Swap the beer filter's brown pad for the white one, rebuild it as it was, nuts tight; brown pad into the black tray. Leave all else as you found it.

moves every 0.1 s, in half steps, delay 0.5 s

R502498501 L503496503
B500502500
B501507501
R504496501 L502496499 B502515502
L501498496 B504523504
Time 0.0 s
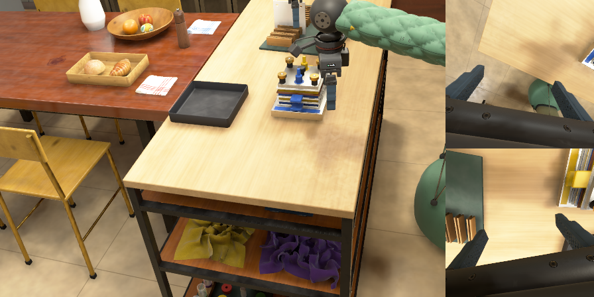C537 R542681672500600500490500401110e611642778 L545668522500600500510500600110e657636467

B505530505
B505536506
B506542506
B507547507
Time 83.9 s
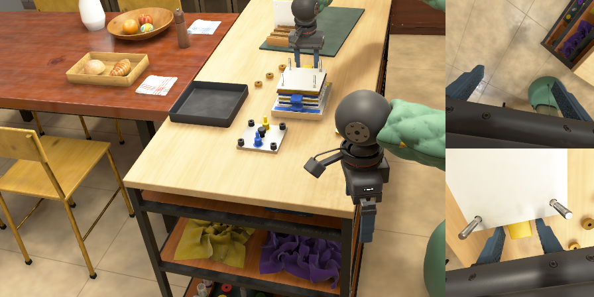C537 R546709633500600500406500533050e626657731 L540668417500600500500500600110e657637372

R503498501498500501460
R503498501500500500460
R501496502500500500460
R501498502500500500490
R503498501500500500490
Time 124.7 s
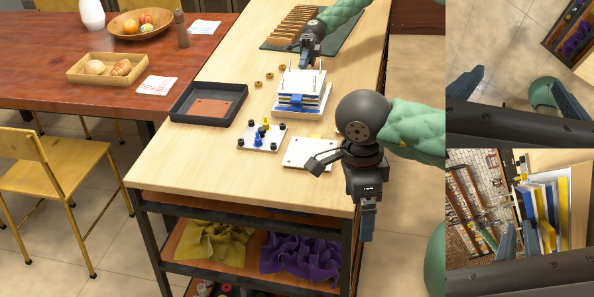C537 R541707631466518408506598517013e664673748 L540668417500600500500500600110e656637372

R511490532
R513488531
R512490523
R508494514
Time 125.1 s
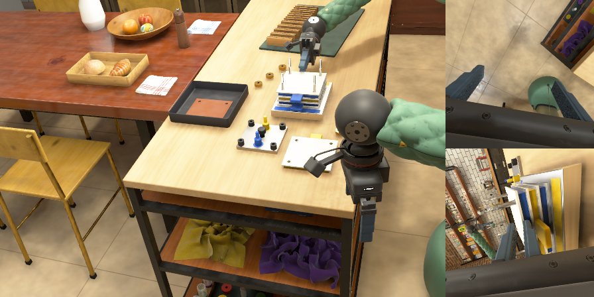C537 R542708632467524409508597523013e666672749 L540668417500600500500500600110e656637372

R504496505
hold
hold
R503488503505500502537
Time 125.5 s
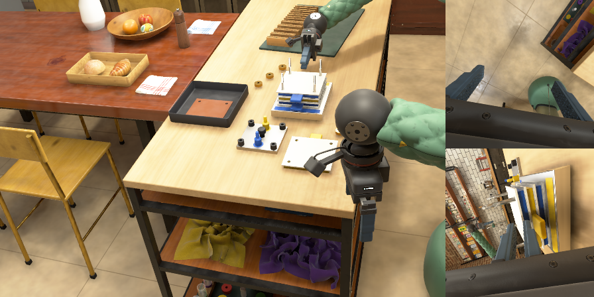C537 R544707638467524409508597523013e672673750 L540668417500600500500500600110e656637372

R505480502509498505500
R506470484517496510500
R506464463525492513500
R503456440534488518500
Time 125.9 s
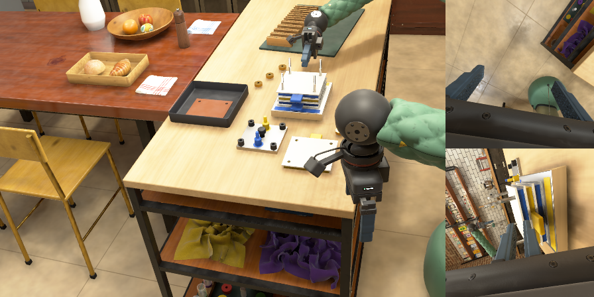C537 R544707640467525409508597523013e672674750 L540668417500600500500500600110e656637372

R501454421542484521500e430434480
R499454407548480525500
R498458399550478525500
R497468397551474522500
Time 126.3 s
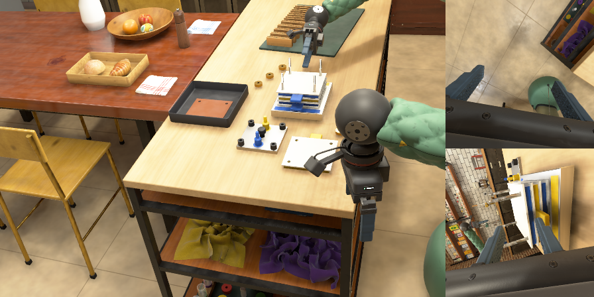C537 R545702636468533411501594535050e671671750 L540668417500600500500500600110e656637372

R498472399548472521500e389384428
R497478397547468519500e387380413
R497482395546466517500e387384398
R496494393548464515500e386394386
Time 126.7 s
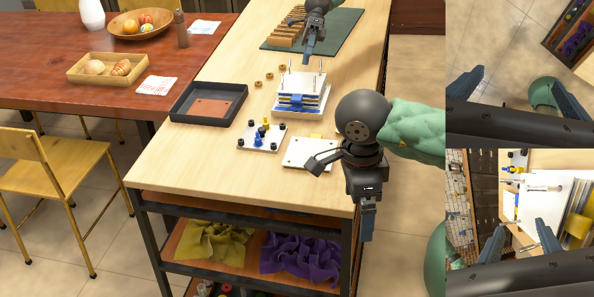C537 R545694621471553420483579558050e660660746 L540668417500600500500500600110e656637372

R496502393547462513500e386406375
R497516397543460510500e390422369
R497532401542458506500e392438359
R498552414540458502500
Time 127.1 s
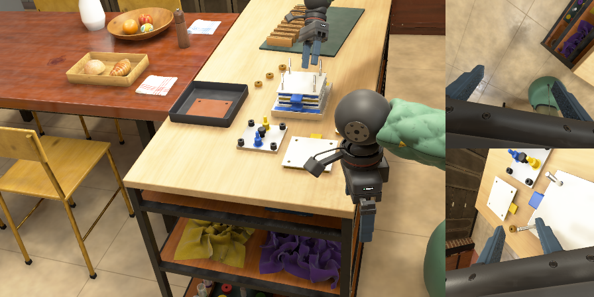C537 R543689596479577440455547576050e634631727 L540668417500600500500500600110e656637372

R499568426539458501500
R500582448539458499500
R501588467535460496500e422510390
R503578486528466495500
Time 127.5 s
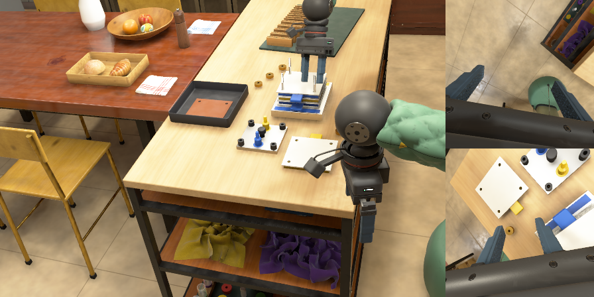C537 R542693573487592463431518570050e612613700 L540668417500600500500500600110e656637372

R505564496522472495500
R504542500514482496500
R503526501508490499500
R501508502504496500500
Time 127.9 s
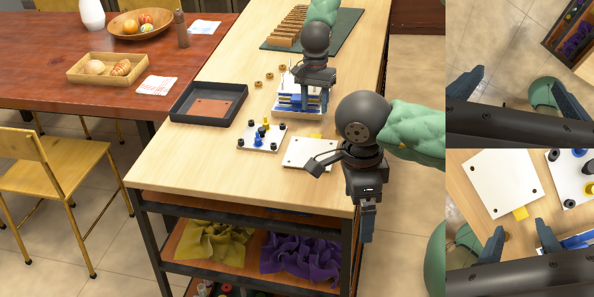C537 R541707561495599485414503551050e598610680 L540668417500600500500500600110e656637372

hold
R503496501
hold
hold
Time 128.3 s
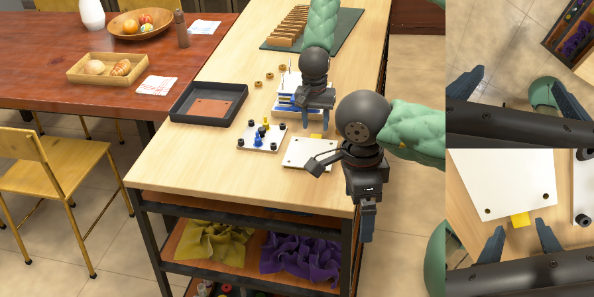C537 R542720560500600499406500534050e588613667 L540668417500600500500500600110e657637372

hold
R502498504
hold
R502496504
hold
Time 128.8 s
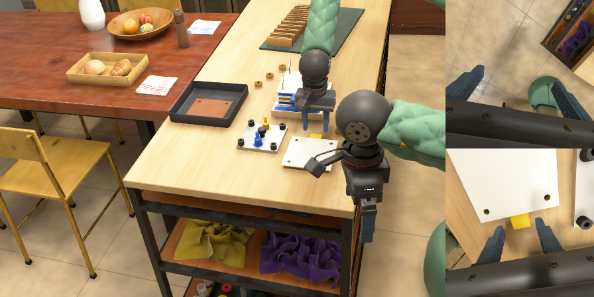C537 R542721560500600500406500534050e588613666 L540668417500600500500500600110e657637372

hold
hold
R501508502
R501520502500498500500
R503532501e481522486
